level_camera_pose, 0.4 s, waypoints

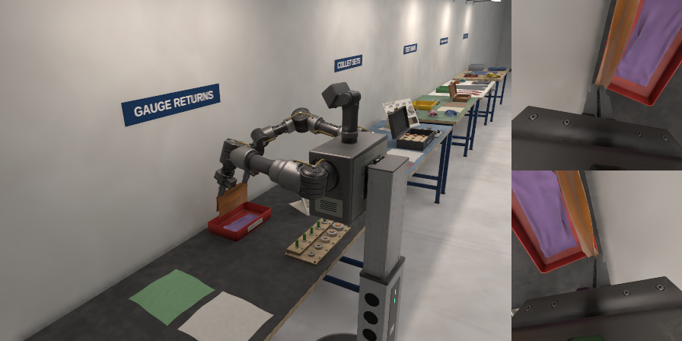R -101 764 1937, -33 91 25, -74 -42 53, 2. L -221 764 1778, -34 91 25, 73 42 -53, 2. Base. Camera 985, -2 34 94, 100 5 0
R475691734467591525426458553002 L445691694466591525573542447002 B500500500

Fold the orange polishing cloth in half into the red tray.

R475691734467591525426458554003 L445691694466591525573542446003
